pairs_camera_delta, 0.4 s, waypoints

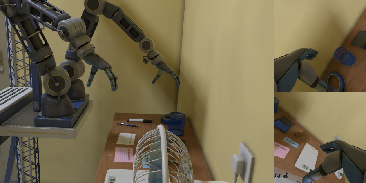R -124 -21 993, -4 97 26, 96 11 -27, 81, tips 13 -10 103, 18 89 104, 3 90 105, -11 90 102. L 141 -35 1416, -4 97 25, -97 -10 21, 81, tips 13 22 97, 18 -99 98, 3 -100 99, -11 -100 96. Camera 1350, 4 -97 -25

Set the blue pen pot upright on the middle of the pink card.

R: position x=+0 y=+0 z=-5 rotation rx=+0.0 ry=+0.3 rz=+0.1 | L: position x=+41 y=+68 z=-34 rotation rx=-0.5 ry=+5.4 rz=+1.6 thumb thumb_x=+0 thumb_y=-1 thumb_z=+1 index index_x=+0 index_y=+0 index_z=+0 middle middle_x=+0 middle_y=+0 middle_z=+0 ring ring_x=+0 ring_y=+0 ring_z=+0
